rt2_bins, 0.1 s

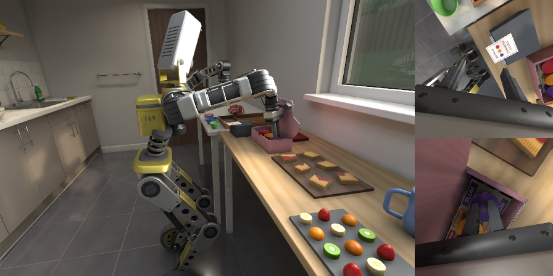R 516 -75 78, 13 -16 -98, -77 -64 0, 16. L 330 229 202, 0 0 -100, 76 -65 0, 66. Base. Camera 59 -967 405, 12 94 -33, 99 -15 -5

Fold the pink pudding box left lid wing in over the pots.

0 125 124 138 134 127 116 217 140 125 127 124 128 137 190 128 128 128
